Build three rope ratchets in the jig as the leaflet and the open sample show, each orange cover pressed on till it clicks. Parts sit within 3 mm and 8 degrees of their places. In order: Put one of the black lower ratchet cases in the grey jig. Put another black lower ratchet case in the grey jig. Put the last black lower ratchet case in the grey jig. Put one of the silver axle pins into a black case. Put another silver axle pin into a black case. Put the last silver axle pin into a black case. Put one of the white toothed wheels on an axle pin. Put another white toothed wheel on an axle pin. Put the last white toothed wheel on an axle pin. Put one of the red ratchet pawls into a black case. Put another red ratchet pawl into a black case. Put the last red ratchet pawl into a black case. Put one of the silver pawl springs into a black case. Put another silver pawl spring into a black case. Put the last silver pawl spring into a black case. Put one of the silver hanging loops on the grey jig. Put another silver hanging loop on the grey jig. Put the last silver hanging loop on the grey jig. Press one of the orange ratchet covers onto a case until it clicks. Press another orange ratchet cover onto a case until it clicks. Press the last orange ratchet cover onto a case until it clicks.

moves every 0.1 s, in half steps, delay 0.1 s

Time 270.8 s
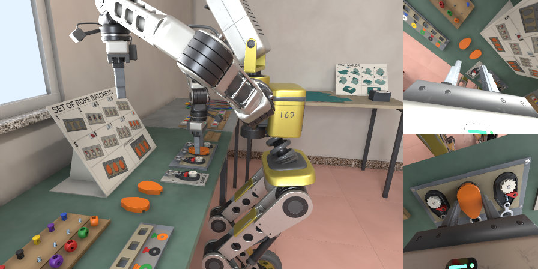C519 R497603504500600500478500402049e488504560 L448533421500600500469500595044e500508381

hold
hold
hold
hold
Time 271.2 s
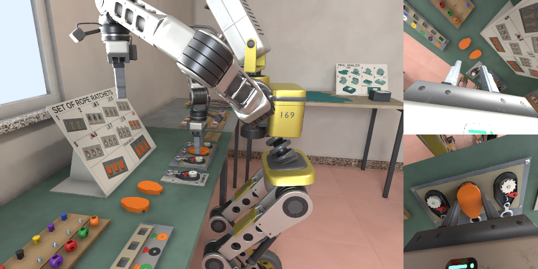C519 R497603504500600500478500402049e488504560 L448533421500600500469500595044e500508381

hold
hold
hold
hold
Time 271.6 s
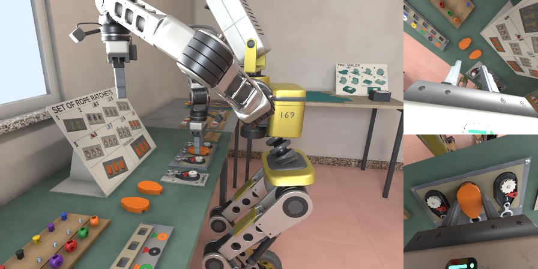C519 R497603504500600500478500402049e488504560 L448533421500600500469500595044e500508381

hold
hold
hold
hold
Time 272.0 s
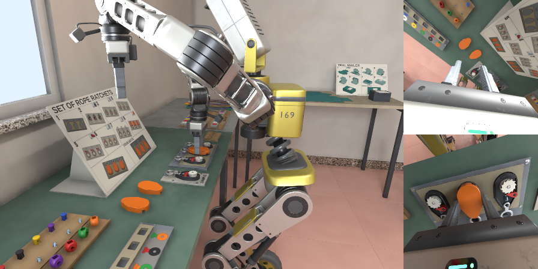C519 R497603504500600500478500402049e488504560 L448533421500600500469500595044e500508381

hold
hold
hold
hold
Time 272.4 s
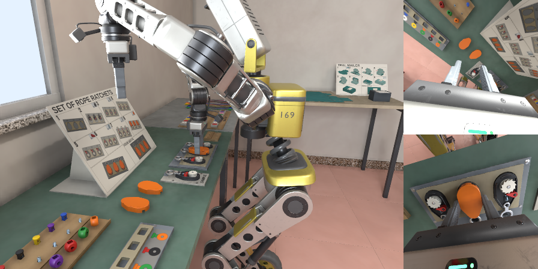C519 R497603504500600500478500402049e488504560 L448533421500600500469500595044e500508381

hold
hold
hold
hold
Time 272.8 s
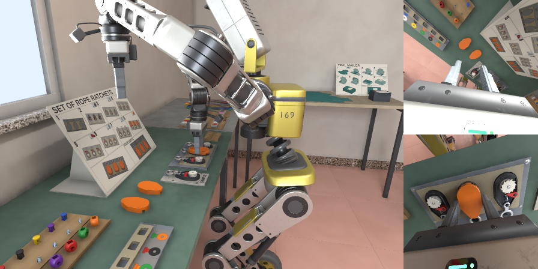C519 R497603504500600500478500402049e488504560 L448533421500600500469500595044e500508381

hold
hold
hold
hold
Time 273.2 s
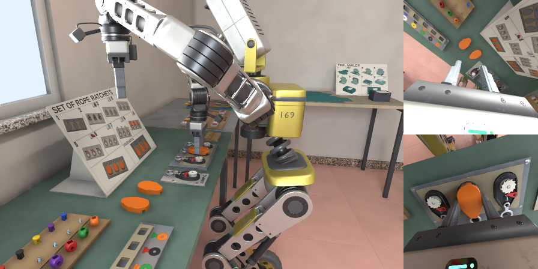C519 R497603504500600500478500402049e488504560 L448533421500600500469500595044e500508381

hold
R500514500
R500522500
R500522500
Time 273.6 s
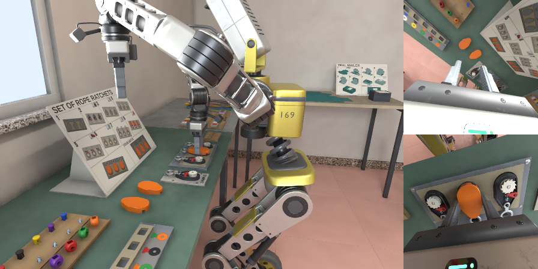C519 R497603504500600500478500402049e488504560 L448532421500600500469500595044e500508381

hold
R500512500
R500504500
R500502500
